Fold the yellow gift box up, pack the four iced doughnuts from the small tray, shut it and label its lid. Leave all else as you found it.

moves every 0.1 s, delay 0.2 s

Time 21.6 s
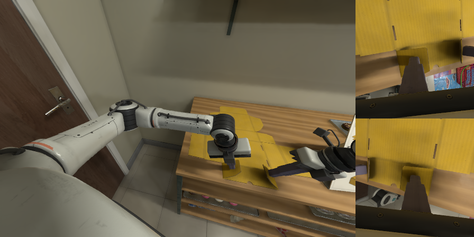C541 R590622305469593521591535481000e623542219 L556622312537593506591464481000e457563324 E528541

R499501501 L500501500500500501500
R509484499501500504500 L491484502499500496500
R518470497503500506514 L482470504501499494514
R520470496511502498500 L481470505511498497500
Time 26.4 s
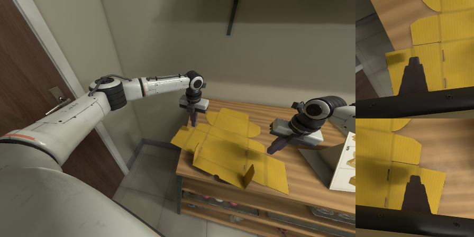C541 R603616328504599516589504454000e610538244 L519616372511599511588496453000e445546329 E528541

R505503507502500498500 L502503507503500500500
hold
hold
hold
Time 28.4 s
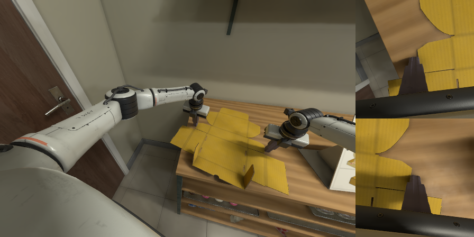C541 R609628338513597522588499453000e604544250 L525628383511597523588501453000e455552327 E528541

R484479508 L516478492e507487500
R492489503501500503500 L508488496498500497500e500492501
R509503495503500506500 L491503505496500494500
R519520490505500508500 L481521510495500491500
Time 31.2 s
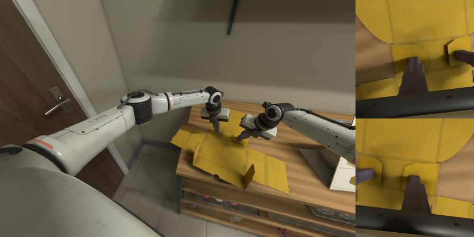C541 R580627354492594534586524454000e595548258 L555627367533594512586476454000e467554324 E528541

R534467482500500501500e524482477 L466468518499500499500
R538479474496499497500e520484479 L460478511500501504500
R539492463491498494500 L455487493499502509500
R534499452488499494500 L466495475496502509500
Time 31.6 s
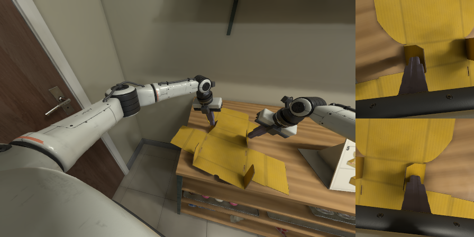C541 R590614348488592536584529455000e605542250 L545615373537592510584471455000e455549328 E528541

R526503445487501495500 L488501463493502505500
R522507442486503495500 L505507456491502502500
R519509441486503496500e515491475 L512508453491502501500e506503500
R515509444488503497500 L515509454492502501500e508503499
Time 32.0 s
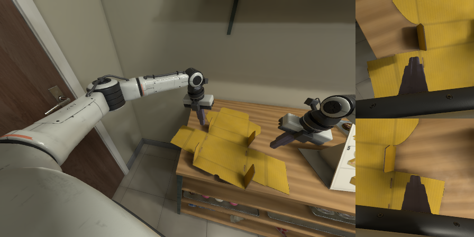C541 R605612328496598521587514452000e613537240 L531611364528596504586477454000e444546329 E528541

R511510449491504498500 L517512456493502500500e509509498
R506513455493504500500 L517516459493501500500e510512497
R502513461495504501500 L518517461494501499500e511512497
R500510472497503501500 L514514470496501499500e510508498
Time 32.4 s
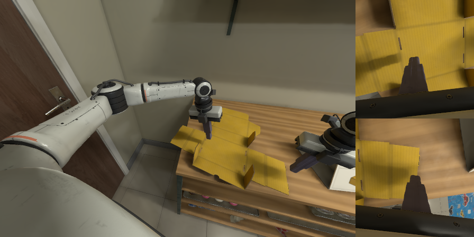C541 R612617304501600505584501446000e620535227 L537616343527596492585473454000e447550329 E528541

R500505487 L507506486e505504499
L501500498499500500500
L500500501
hold
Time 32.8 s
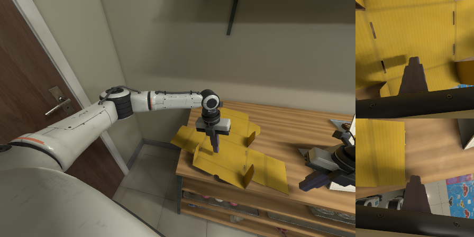C541 R612621291500600500582500443000e623536219 L543621331527595486584469455000e451553328 E528541

hold
R500514501 L500512500
R499527501 L500524500
R499526501 L500523500
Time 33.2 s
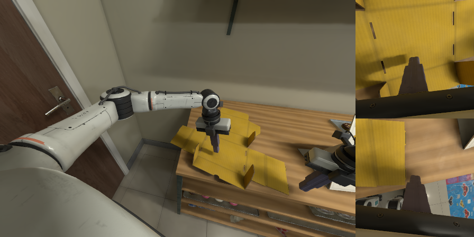C541 R612621291500600500582500443000e623536219 L543621331527595485584469455000e451553328 E528541

R498516502 L500514500
R494507503 L499506500
R491502505
R491499505498500502500
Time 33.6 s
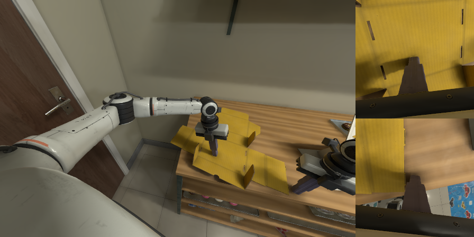C541 R612631292500600500582500443000e622540222 L543629331527595485584469455000e452557327 E528541

R493494504495500505500
R496489503493499513500
R495485504495496522500
R493483506503493527500
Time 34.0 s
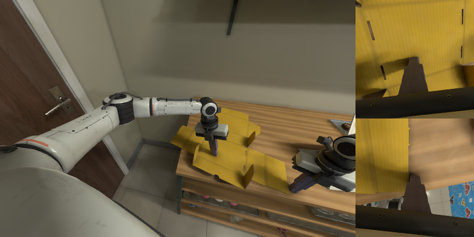C541 R610630293499600497582499443000e621540225 L543629331528595485584469455000e451557327 E528541

R490482506511491528500
R487480507516493528500e505512483 L501505498
R484478509518497528500e505511483
R478476512520501526500
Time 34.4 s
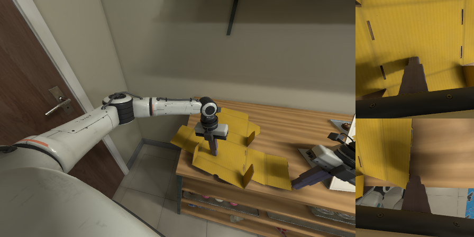C541 R608623295463593496582531452000e621545225 L543629332527595486584469456000e451557327 E528541

R474476515519504522500 L501505498
R472480516513505510500
R471485517505506497500
R472486516500505490500
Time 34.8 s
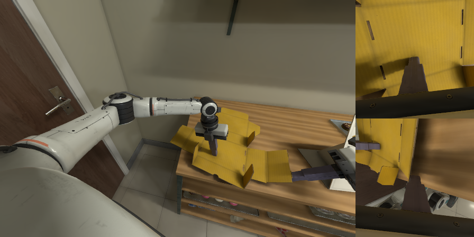C541 R601614298434573516566567465000e623550216 L543629332527595486584469456000e451557327 E528541

R474486515498504487500
R474487515497503485500
R473489515495502485500e495476522 Le500503499
R472493515494501487500
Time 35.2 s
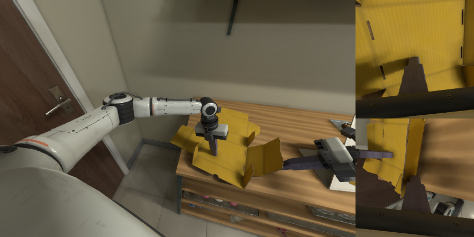C541 R587606306442577527568563464000e624546214 L543629332527595486584469455000e452557327 E528541

R470498516495501489500
R465504519495500491500
R465506520495500492500
R491494506496500493500
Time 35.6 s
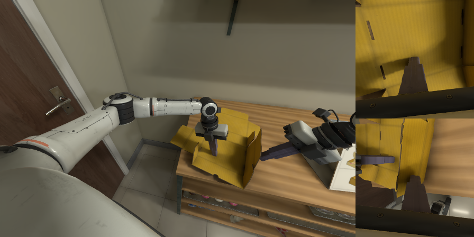C541 R574603313461589522579545458000e621537226 L543629332527595486584469455000e452558327 E528541

R522476489496500493500e501479495
R537465481495500491500
R533463483495500491500 L500502500
R507474500499500498500 L495485512
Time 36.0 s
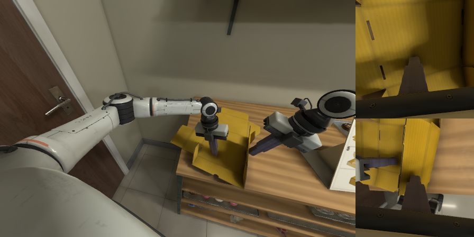C541 R568601316471594516583533456000e616531234 L543629331527595485584469456000e452558326 E528541

R481490518502499506500 L487466526500500501500e491480505
R470507522502499506500 L474465532502499503500e485476506
R470517518502500503500 L460478533503497506500e480480505
R472523515 L453485532503497508500
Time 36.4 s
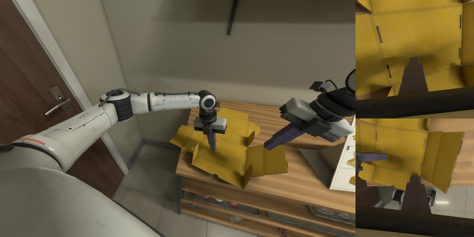C541 R574588314475596513585528455000e615525235 L540622337527595486584470455000e450553328 E528541

R476526514 L450488531504497509500
R483530510 L447496526504496509500
R489533506e494511509 L444502520504496509500
R492534504 L444505517504497509500
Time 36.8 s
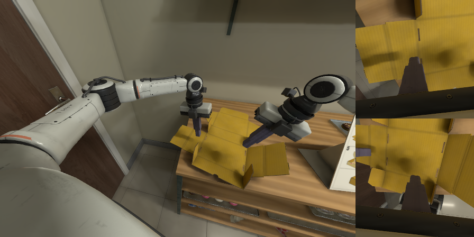C541 R562597322473595514584531456000e610530243 L521614351517598492589481458000e439546329 E528541

R493533503 L446507515503497508500
R495534503 L451514508502497507500e472499494
R497532502 L459519501502498505500e473499493
R499520501 L477512499e484503495
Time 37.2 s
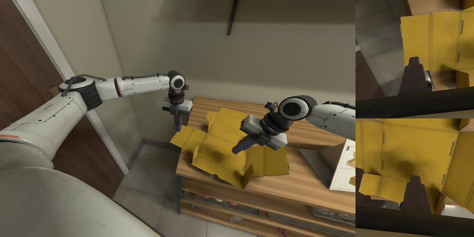C541 R557612324473595514584531455000e608536247 L496616359505600498593495462000e425545328 E528541

Le495503498
R500500500
L501501500
hold
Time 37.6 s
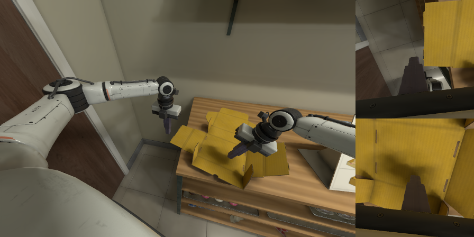C541 R556621324473595515584531456000e606541248 L485621359500600500593499464000e418546325 E528541

hold
R499513501500501500500 L500514502
R497524502 L499526503
R497523502 L500526502
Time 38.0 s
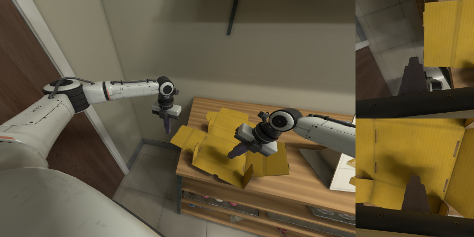C541 R556622325473595515584531455000e606541248 L485621360500600500593500464000e418546326 E528541

R499514501 L502517500
R501507499 L506508496
L509502495
L506496497498501502500
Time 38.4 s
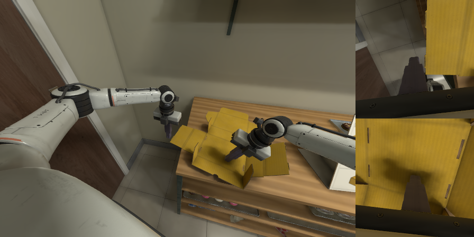C541 R555629325473595515584531455000e605546250 L485631360500600500593500464000e420550326 E528541

L502491499494501503500
L502489500486501499500
L504487499480503493500
L506484498480507484500
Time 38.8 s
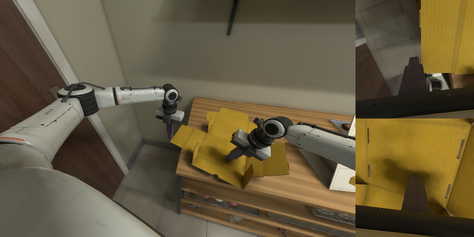C541 R555629325473595515584531455000e605546250 L487629359498600495593500463000e424550327 E528541

L508483497483510476500e494504498
L509481496486507472500
L513479494488503470500
L520478490489499471500
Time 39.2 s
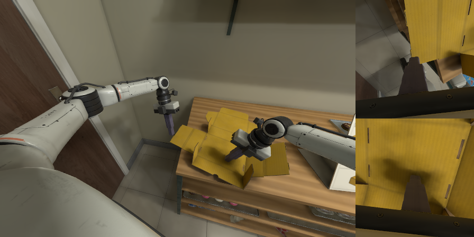C541 R555629325473595515584531455000e605546249 L490622358518592466585468458000e426551327 E528541

L525478488492496474500
L528482486499495485500
L529486485505494498500
L528486485509495506500e491486500
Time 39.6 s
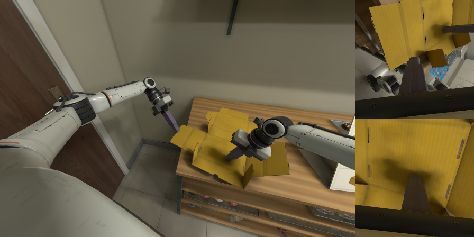C541 R556629325473595515584531455000e605546249 L499612353556569454561428467000e419557324 E528541

L526486486511496509500
L526487487510497511500
L527489487510497512500
L528493485508498512500
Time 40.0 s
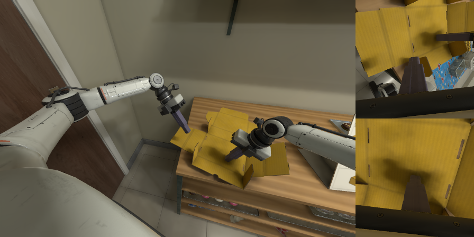C541 R556629325473595515584531455000e605546250 L512605346552579469570439462000e415553323 E528541

L530497484506500510500
L536504481505500509500
L536507481504500508500e543491507
L510494496504500508500
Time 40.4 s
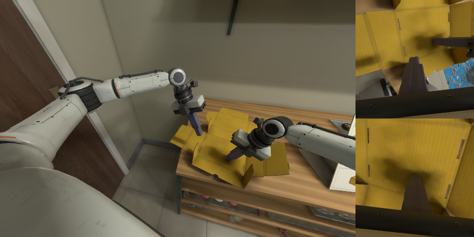C541 R556629325473595515584531455000e605546249 L525603339538590480579457457000e426547328 E528541

L479476513504500508500
L463464520505500509500
R500502499500498499512 L467462523507502510515
R494485499504486498500 L492474531510510507500
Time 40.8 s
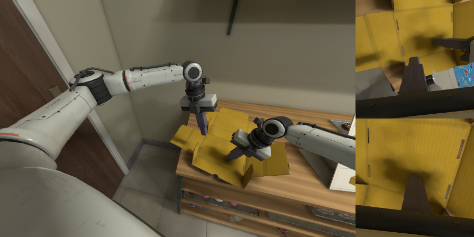C541 R555629325473595515584531455000e605546249 L527599338528595485584469455000e436541330 E528541

R488467498508473497523e503483498 L517488541512520504533
R483464497510469497500e503482498 L527498541513527503500
R478474493510468497528e502488498 L526504538513529503540
R474482491511468496500 L524509536513531503522
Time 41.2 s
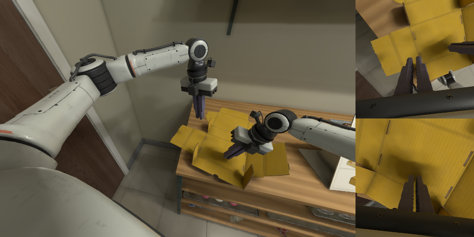C541 R553622324472595516592531476006e606542249 L523587352516599496578484439008e442533329 E528541

R473485491511469496511 L523511534514532503522
R473488489511470497500 L523513533514533504500
R473490488511469497500 L524515531513532504500
R475499488512469497500e499500502 L523525520511525503500
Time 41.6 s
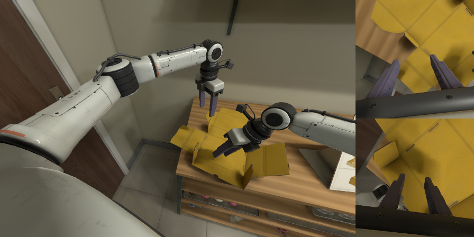C541 R541612320469594517591524533045e606538249 L534591369512599510536505407070e459532328 E528541

R476509488513469497500 L521535508509519503500
R476513488513469497500 L520540502507516503500e516516493
R478513489512471497500 L519538500506513502500
R487508493508482498500 L511523500504508501500
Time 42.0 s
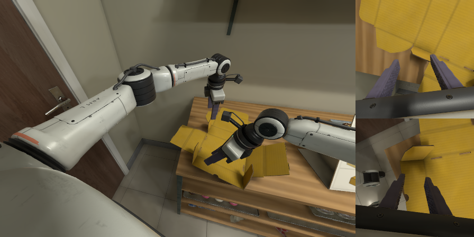C541 R529613315465592520566509575045e606539249 L544602376512597519500519402070e471537324 E528541

hold
R500500500 L500500500
hold
R502499501499502500495 L497498501499499500490
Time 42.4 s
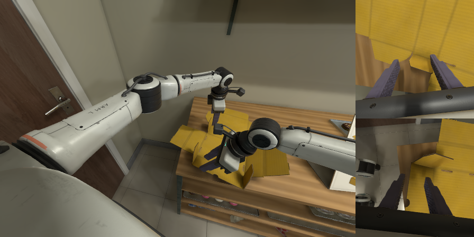C541 R525616312463591520547500588045e605542250 L548610376512597523490524403070e475541322 E528541

R510494504494513502500 L483487502496497497500
R519488508489525503489 L467474503492495494479
R523487509487529503500 L459470504490493492500
R523489509487530503491e502489499 L459475502488491492477
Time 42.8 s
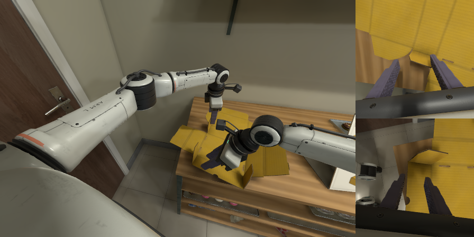C541 R526614313464591520555504583044e605541249 L545608376513597521493522403070e471540324 E528541

R524497510488530503500e502493499 L457491497484485492500
R525506511489529503490e502499499 L454507492481479492487
R526511511489528503500e500502501 L453515490479476492500
R525510511489528503494e500501500 L454515490478475492489
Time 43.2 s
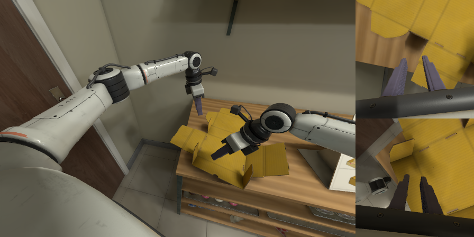C541 R538611318468593518588522543016e606538248 L524600377525597503515499401025e450539329 E528541

R523509510490528503500 L455517489478476492500
R521510509491527502500 L456520487477477493497e459515491
R517511506492525502500 L458526483476479495500
R513512503493523503493 L461532480474480496495
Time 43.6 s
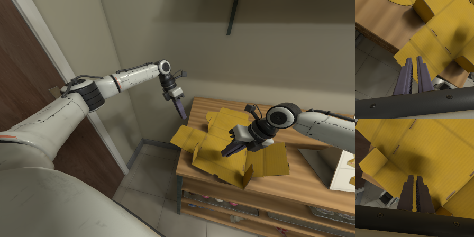C541 R549615323471594516595530498007e606539248 L503607372540590484547465419005e428546328 E528541

R511513502493522503500 L463535480474481497500
R509514502494520502500 L468536482476484496500
R505519501496512501500 L482540488484491494500
R502523500e498508501 L498543494492497493500
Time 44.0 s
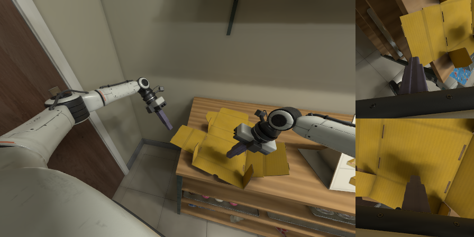C541 R555621324472595515587531461000e606541248 L486621363553577465564437456000e415555323 E528541

R501520500 L509536495496500495500e522520500
R500514500 L513524493499501497500e515512500
L516510492e504505499
R499505500 L516499491500500500500e496500499
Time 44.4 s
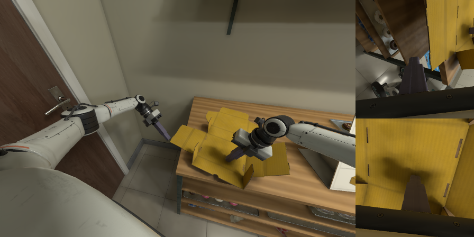C541 R556628324473595514584531454000e605544249 L485636360561567459560426469000e419565321 E528541

L510484496499500501500
L503471499499501501500
L503466499499502501500
L506466497
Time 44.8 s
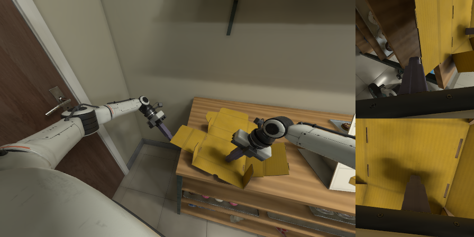C541 R556629325473595514584531455000e605545250 L491634357561567458559426468000e419566321 E528541

R499505500 L510467495498502500500
L514469493498502500500
L520473491500501501500e498489502
L524478489501499501500e496487502
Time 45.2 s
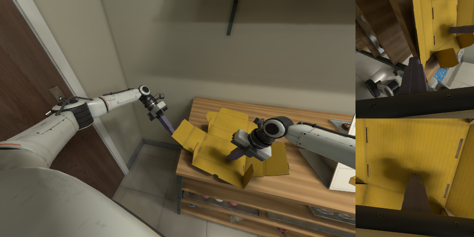C541 R556629325473595514584531455000e605545250 L493620356560567456559426468000e416560322 E528541

L526483487503498502500e494489500
L526487486506497504500
L526487486508496507500
L525487487509496509500
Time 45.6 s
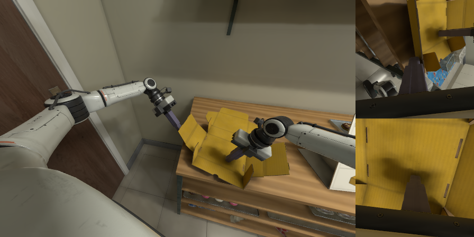C541 R556629325473595514584531455000e605545250 L504609350558571459562429466000e415555323 E528541

L525488487510498511500
L526491487509499512500
L527494486507499510500
L529498485505499509500
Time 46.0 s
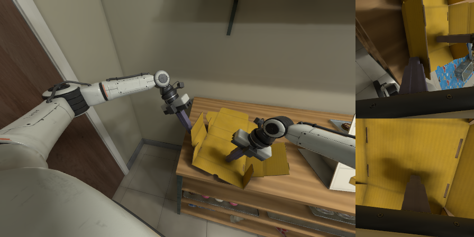C541 R556629325473595514584531455000e605545250 L516603344548584473573445460000e417549325 E528541

L534504482504500509500e538490508
L536507481504500508500
L510494495504500507500
L479476512504500507500
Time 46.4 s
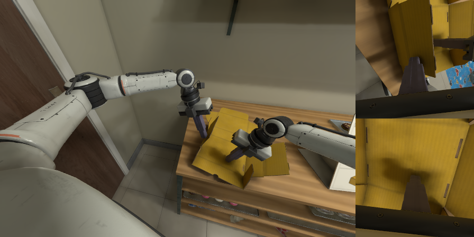C541 R556629325473595514584531455000e605545250 L528603337536591481580459457000e431544329 E528541

L463464521505500509500
R499502499501498500512 L467463523506502510515
R493485499505486499500 L493473532509511508500
R486467499508473497523 L517487541512520504533e538485501
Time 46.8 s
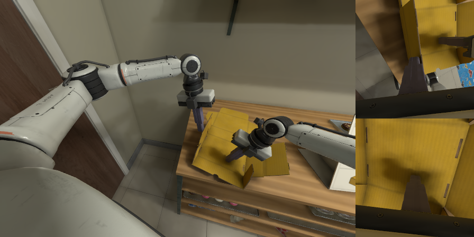C541 R556629325473595515584531455000e605545250 L521592341523597489585475454000e434537329 E528541

R482465497510468496500 L526498541513526503500e542490499
R478473493511468497522 L525504539514530503539
R476481491511469497500 L524508536514532503500
R474486490511469497510 L524512534513532503518
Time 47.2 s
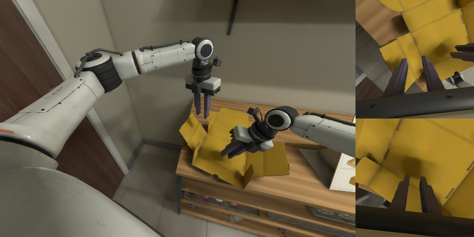C541 R549617323471594516595530495032e606540249 L527588358514599500567491426042e446530329 E528541

R473488489511469497500 L523513534513532503500
R473490489511469497500e499496502 L522515531513531504500
R474499488512469497500e499498502 L522524520511526504500
R475509488513469497500 L521535508509519503500
